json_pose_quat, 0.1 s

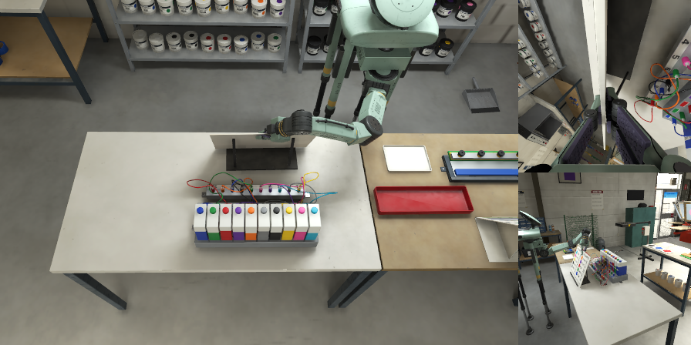R 565 -542 255, -37 -49 -79, 90 0 -43, 4. Base. Camera 1426 -616 1434, -51 4 -86, 3 100 3
{"arm": {"position": [0.565, -0.542, 0.255], "rotation": [0.026, 0.628, 0.706, -0.326], "gripper": 0.004}, "base": [0.000, 0.000, 0.000]}

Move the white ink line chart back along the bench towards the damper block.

{"arm": {"position": [0.564, -0.541, 0.256], "gripper": 0.022}}
